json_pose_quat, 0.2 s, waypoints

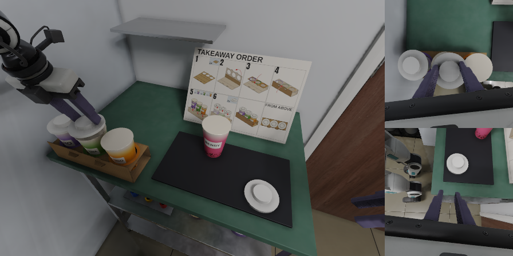R 367 -284 143, 10 49 -87, 98 -20 0, 30. L 448 403 188, 29 1 -96, 7 -100 1, 54. Base. Head 14 44. Camera 150 20 509, 70 17 -69, 23 -97 0
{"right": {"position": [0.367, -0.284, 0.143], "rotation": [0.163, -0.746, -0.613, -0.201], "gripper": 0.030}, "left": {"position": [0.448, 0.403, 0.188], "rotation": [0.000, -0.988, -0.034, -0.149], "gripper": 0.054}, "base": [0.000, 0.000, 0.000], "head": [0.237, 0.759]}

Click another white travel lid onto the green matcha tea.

{"right": {"position": [0.367, -0.284, 0.142]}, "left": {"position": [0.458, 0.415, 0.174], "rotation": [0.003, -0.988, -0.034, -0.152], "gripper": 0.049}, "head": [0.235, 0.758]}
